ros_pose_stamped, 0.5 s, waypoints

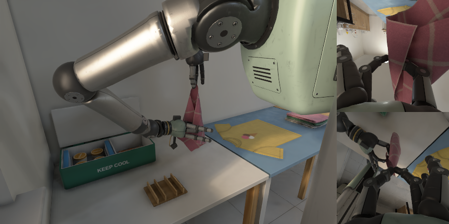R 477 153 404, 0 2 -100, 86 -51 -1, 0, tips 0 -5 146, 23 78 145, 0 8 148, -23 78 145. L 435 143 218, 23 -96 -16, 97 23 0, 16, tips 0 18 145, 23 -99 133, 0 -16 146, -23 -103 129. Base. Camera -312 401 573, 93 -15 -34, -17 -98 -3
right_pose: {position: {x: 0.4768, y: 0.1526, z: 0.4039}, orientation: {x: -0.869, y: -0.495, z: -0.003, w: 0.008}}
right_gripper: {position: 0.0000}
right_thumb: {thumb_x: 0.0000, thumb_y: -0.0050, thumb_z: 0.1456}
right_index: {index_x: 0.0230, index_y: 0.0776, index_z: 0.1449}
right_middle: {middle_x: 0.0000, middle_y: 0.0083, middle_z: 0.1476}
right_ring: {ring_x: -0.0230, ring_y: 0.0779, ring_z: 0.1454}
left_pose: {position: {x: 0.4355, y: 0.1426, z: 0.2176}, orientation: {x: 0.472, y: 0.600, z: -0.402, w: 0.506}}
left_gripper: {position: 0.0160}
left_thumb: {thumb_x: 0.0000, thumb_y: 0.0179, thumb_z: 0.1449}
left_index: {index_x: 0.0230, index_y: -0.0985, index_z: 0.1327}
left_middle: {middle_x: 0.0000, middle_y: -0.0158, middle_z: 0.1464}
left_ring: {ring_x: -0.0230, ring_y: -0.1028, ring_z: 0.1289}
base: {forward: 0.0000, left: 0.0000, turn_left: 0.000}

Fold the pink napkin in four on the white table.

right_pose: {position: {x: 0.4768, y: 0.1526, z: 0.4038}, orientation: {x: -0.869, y: -0.495, z: -0.003, w: 0.008}}
right_thumb: {thumb_x: 0.0000, thumb_y: 0.0130, thumb_z: 0.1364}
right_index: {index_x: 0.0230, index_y: 0.0785, index_z: 0.1446}
right_middle: {middle_x: 0.0000, middle_y: -0.0199, middle_z: 0.1321}
right_ring: {ring_x: -0.0230, ring_y: 0.0781, ring_z: 0.1451}
left_pose: {position: {x: 0.4312, y: 0.1454, z: 0.1691}, orientation: {x: 0.460, y: 0.584, z: -0.414, w: 0.526}}
left_gripper: {position: 0.0161}
left_thumb: {thumb_x: 0.0000, thumb_y: 0.0179, thumb_z: 0.1453}
left_index: {index_x: 0.0230, index_y: -0.1026, index_z: 0.1287}
left_middle: {middle_x: 0.0000, middle_y: -0.0162, middle_z: 0.1466}
left_ring: {ring_x: -0.0230, ring_y: -0.1027, ring_z: 0.1290}
